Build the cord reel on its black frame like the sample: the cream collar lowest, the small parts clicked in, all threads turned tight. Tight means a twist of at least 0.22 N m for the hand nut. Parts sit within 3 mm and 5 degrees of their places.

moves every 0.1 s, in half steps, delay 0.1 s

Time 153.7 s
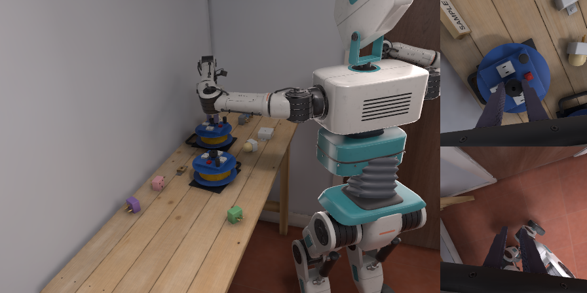C528 R657665625500600500571499430025e727620611 L478673631500600501577500436032e484620557

L498470498
L502470502
L504482506
hold
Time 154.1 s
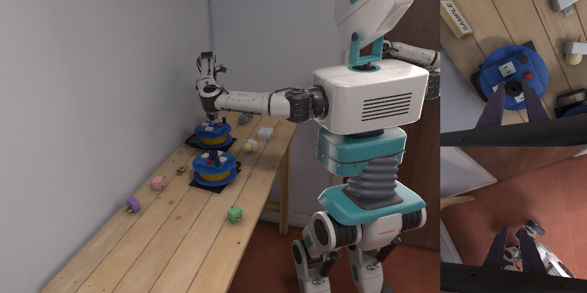C528 R657665625500600500571500430025e727620611 L478669631500600501577500436032e484618557

hold
hold
hold
L498504496
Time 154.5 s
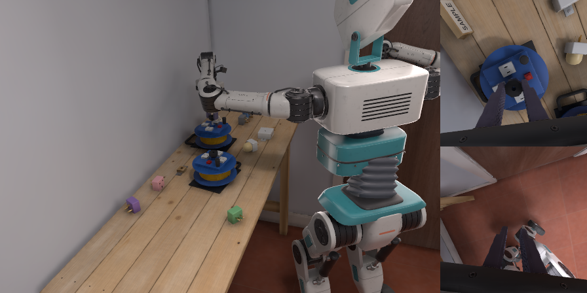C528 R657665625500600500571500430025e727620611 L478669631500600500577500436032e484618558

L496506492
L498510494
L500514498
L500516502
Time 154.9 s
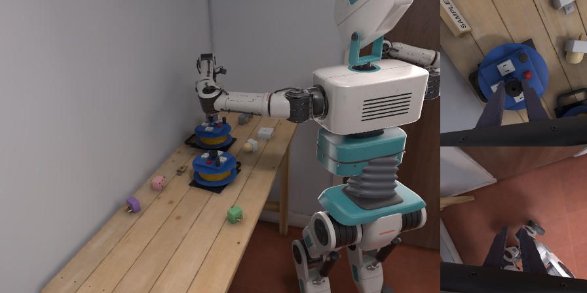C528 R657665625500600500571500430025e727620611 L478671630500600500577500436032e484619556

L500514502
L500510500
hold
L500502500
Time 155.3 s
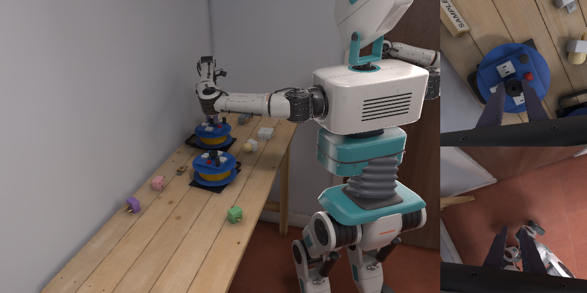C528 R657665625500600500571500430025e727620611 L478673630500600500577500436032e484620556

hold
L500502500500508500500
L500502500500546500500e500496502
Re496504502 L500502500500586500500
L500502500500602500500
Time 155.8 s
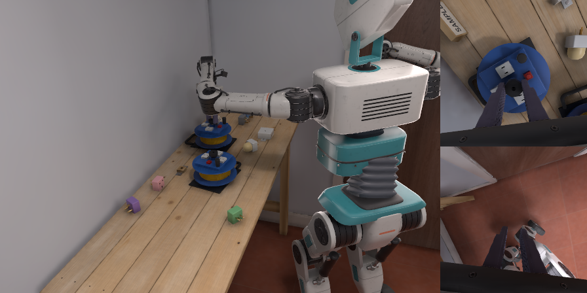C528 R657665625500600500571500430025e727620611 L478673630500600500566500425032e484620556

L500502500500606500500
L500502500500608500500e498492496
L500502500500606500500
L500500500500606500500
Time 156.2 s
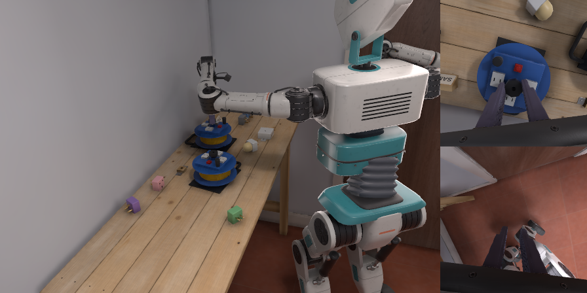C528 R657665625500600500571500430025e727621611 L478673630500600500492500400032e484619556

L500500500500606500500
L500500502500606500500
L500500502500608500500
L500500502502608500500e498494498
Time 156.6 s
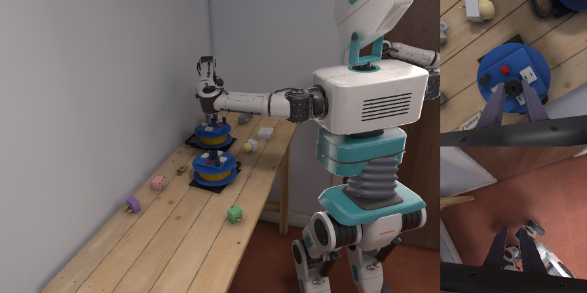C528 R657665625500600500571500430025e726621611 L478673630500600500422500437032e484619556

L500500502500606500500
L500500502500606500500
L502500502502606500500
L502500502500606500500
